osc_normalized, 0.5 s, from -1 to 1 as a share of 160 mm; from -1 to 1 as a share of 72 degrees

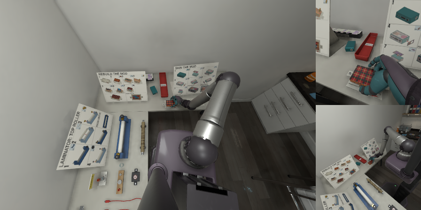R 506 106 861, -9 57 -82, 98 20 2, 45, tips 15 5 124, 15 88 125, 6 44 74, -10 40 65, -22 40 58. Base. Camera 5 163 1769, 45 7 -89, 16 -99 0

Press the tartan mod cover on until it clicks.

[-0.001, -0.001, 0.071, 0.000, 0.000, 0.000, 0.26, 0.000, 0.058, 0.000, 0.000, -0.058, 0.000, 0.000, 0.000, 0.000, 0.000, 0.000, 0.000, 0.005, -0.001, 0.007, 0.000, 0.000, 0.000]
